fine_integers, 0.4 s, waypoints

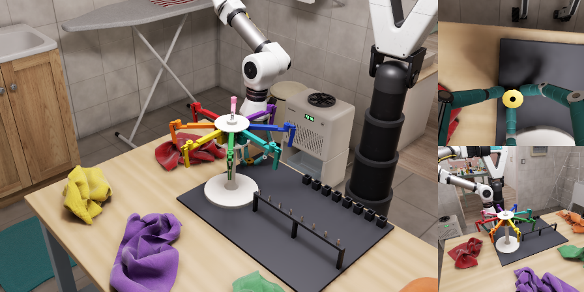R 423 -214 21, 10 0 -99, 50 87 5, 24, tips 0 -17 199, 18 10 199, -15 9 199. Base. Camera 1308 514 803, -61 -58 -54, -69 72 0
42273,-21384,2054,7869,29382,334,2381,0,-1688,19909,1756,1014,19892,-1531,896,19934,0,0,0

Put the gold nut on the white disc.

41591,-21375,4285,7865,29369,325,905,0,-810,19658,622,335,19525,-367,165,19498,15,2,-1
